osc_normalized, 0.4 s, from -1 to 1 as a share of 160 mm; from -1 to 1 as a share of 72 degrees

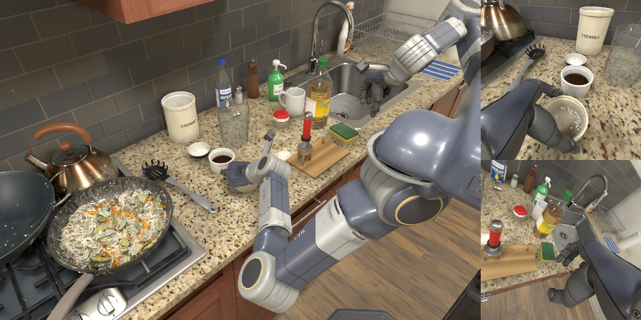R 360 -190 249, 5 -1 -100, 77 -64 4, 49, tips 15 14 124, 24 79 125, 6 79 125, -10 41 66, -22 39 59. L 570 120 40, 35 -48 -81, -82 -58 -1, 89, tips 15 7 124, 24 -97 127, 6 -96 126, -10 -43 56, -22 -42 51. Base. Camera -38 622 759, 60 -48 -64, -66 -75 -4

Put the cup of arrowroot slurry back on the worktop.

[0.000, 0.000, 0.000, 0.000, 0.000, 0.000, -0.02, 0.000, 0.000, 0.000, 0.000, 0.000, 0.000, 0.000, 0.000, 0.000, 0.000, 0.000, 0.000, 0.000, 0.000, 0.000, 0.000, 0.000, 0.000, 0.000, 0.000, 0.000, -1.00, 0.000, 0.039, -0.008, 0.000, -0.059, -0.018, 0.000, -0.049, 0.000, 0.003, 0.014, 0.047, 0.005, 0.016, 0.043, 0.000, 0.000, 0.000]
